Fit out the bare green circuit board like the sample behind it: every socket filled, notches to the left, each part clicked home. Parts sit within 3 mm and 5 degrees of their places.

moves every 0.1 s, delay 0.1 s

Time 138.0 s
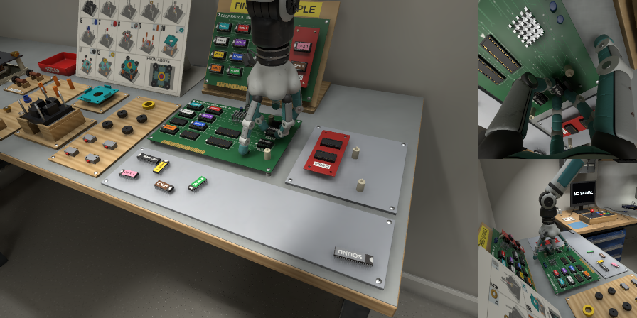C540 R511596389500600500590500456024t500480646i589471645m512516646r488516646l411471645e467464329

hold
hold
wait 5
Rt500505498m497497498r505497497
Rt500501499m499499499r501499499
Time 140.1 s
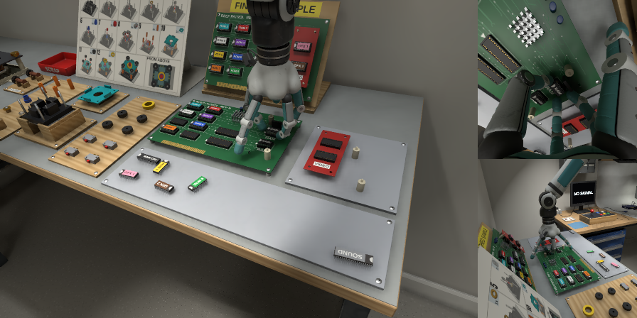C540 R511595389500600500590500456034t500475646i607465634m515520646r485521646l395466635e467463328

R499491498
Ri503499497l496498496
Ri502499498
R500499499
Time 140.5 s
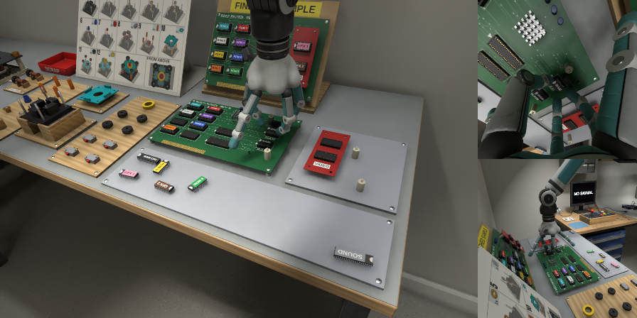C540 R511593389500600500590500456035t500474646i612464630m515520646r485521646l388463629e466462328

hold
Rl499500500
hold
hold
Rt500502500m499499500r501499500
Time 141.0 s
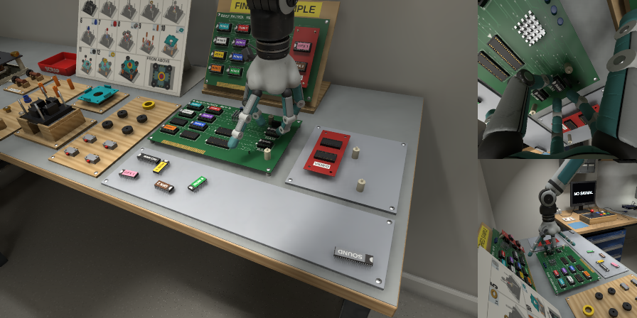C540 R511593389500600500590500456035t500474646i613463629m515520646r485521646l387463629e466462328

R499499499t500505500m497496500r503496500
Rt500508500m495493500r505493500
R499499500t500510500m494491500r507491500
R499499500t500511500m494491500r507491500
R498499499t500502499i498501502m499498499r502498499l501500501
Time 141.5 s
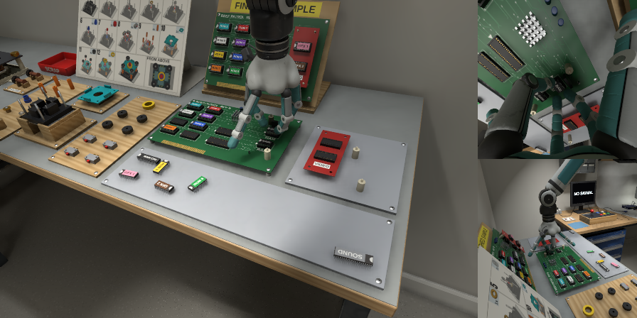C540 R511593390500600500590500456017t500484647i613463629m510513647r490514647l387463629e466462328

R498499499t500501500i500501500m499499500r501499500l500501500
Rt500502500i500500499m498498500r502498500l500500499
Rt500502499i499500500m499498499r501498499l501500500
R499501499t500502499i497501503m499498499r502498499l501500500
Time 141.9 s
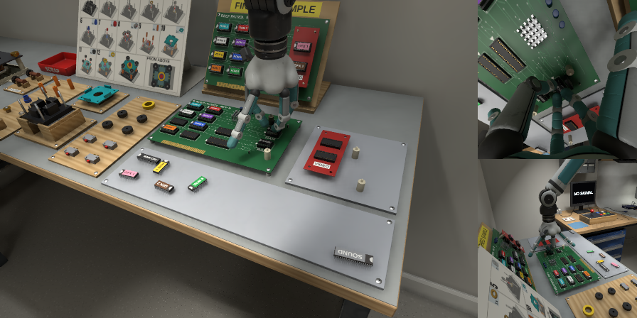C540 R510593390500600500590500456010t500488646i612464630m508510647r492511647l390464632e466462328

R499503499t500502501i501499500m499498500r501498500l497499497
R500504499t500501500i500500501m499499500r501499500l496499497
R499506498i498501502l497499497
R498509498t500501499m498499499r502499499l499500499
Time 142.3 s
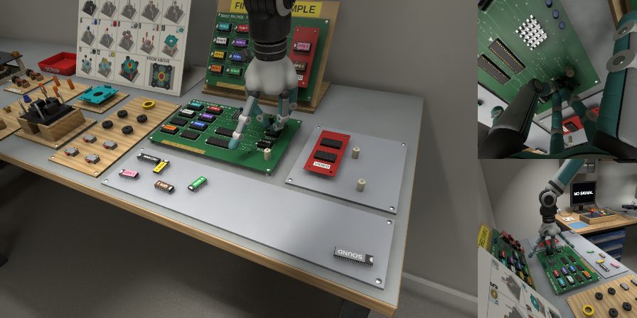C540 R510594390500600500590500456006t500489647i612463630m507508646r493508646l391465633e466463328

R496512498l501500501
R495515498t500501500l504501503
Rl503501502
R495514498i502499498l501501501
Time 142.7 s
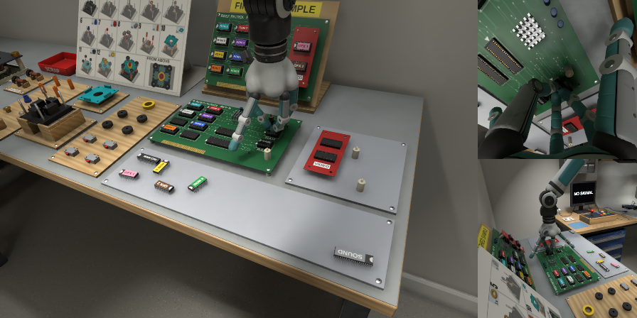C540 R511595390501600500590499455004t500490646i607466635m506507645r492507645l393465634e466463329

Rl501500501
hold
hold
R495503498t500499500i504499497m500501501r502501501
R495491496t500495501m502504502r499505502l497499497
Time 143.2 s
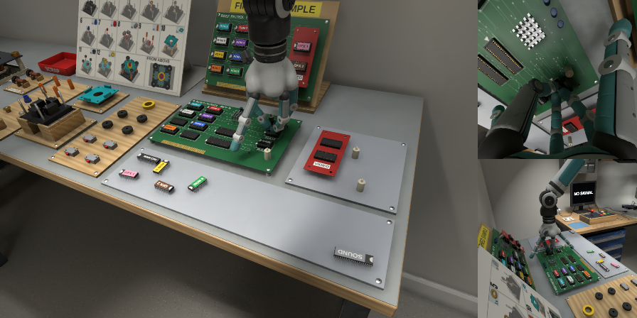C540 R510594390501600500590499456004t500490646i606466635m506508645r493508645l394465635e466463329

R500475488t500490501m505508501r495508501l494498495
R506462475t500490501i505498496m505508501r495508501l493498494
R512471458501501500500
R516488446500504500500
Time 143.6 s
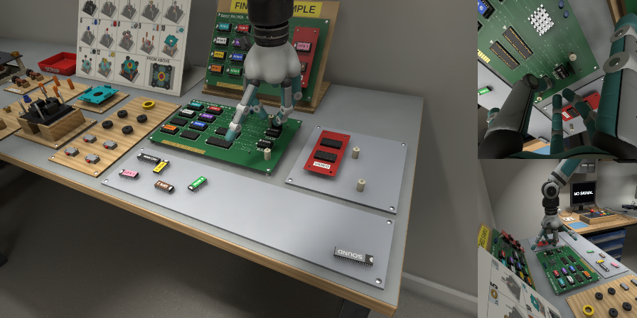C540 R511584383501600500590500456021t500480647i611464631m511515647r489515646l388463630e465454324

R518498442499514501500
R518500442500526501500
R517499442500537500500
R517499442499545500500
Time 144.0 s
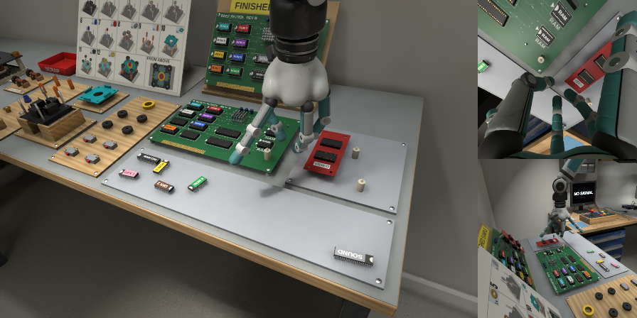C540 R519583355500600501568501426025t500479647i612464630m512516647r488517647l387463629e470443309

R517499443499548500500
R516500445500547500500
R515499449500544500500
R514499453499540500500
